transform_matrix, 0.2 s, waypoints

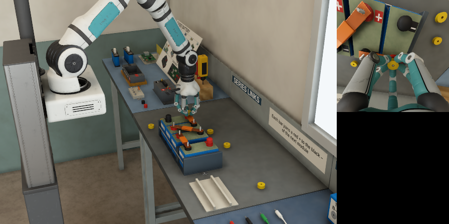R 559 149 969, 0 0 -100, 65 76 0, 22, tips 0 -19 147, 18 -6 146, 11 16 146, -11 15 146, -17 -6 146. Base. Camera -42 -1555 1858, 26 86 -44, 95 -30 -3
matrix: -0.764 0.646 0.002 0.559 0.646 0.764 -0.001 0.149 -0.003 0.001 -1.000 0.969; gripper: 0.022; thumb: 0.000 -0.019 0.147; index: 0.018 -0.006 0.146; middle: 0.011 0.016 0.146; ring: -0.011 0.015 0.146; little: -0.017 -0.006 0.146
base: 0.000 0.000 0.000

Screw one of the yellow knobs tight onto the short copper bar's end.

matrix: -0.004 1.000 -0.006 0.558 1.000 0.004 -0.003 0.149 -0.003 -0.006 -1.000 0.970; gripper: 0.007; thumb: 0.000 -0.005 0.139; index: 0.001 0.000 0.135; middle: 0.002 0.003 0.136; ring: 0.000 -0.002 0.136; little: 0.001 0.000 0.136
